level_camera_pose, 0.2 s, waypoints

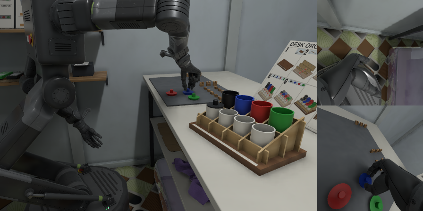R 144 289 1047, 2 100 2, 66 -3 75, 26, tips 15 26 124, 24 68 125, 6 67 126, -10 40 66, -21 39 60. L -376 682 1220, 81 48 -32, 22 -77 -60, 96, tips 15 12 123, 21 -106 124, 4 -106 125, -13 -107 122, -28 -104 102. Base. Camera 1091, 0 34 94, 100 1 0
R536572512502600502566497575026t500500500i500500500m500500500r500500500l500500500 L406670555581548468522423440096t500500500i500500500m500500500r500500500l500500500 B500500500

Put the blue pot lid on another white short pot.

R536574512502600502566497575018t500504500i500496500m500494499l500500501
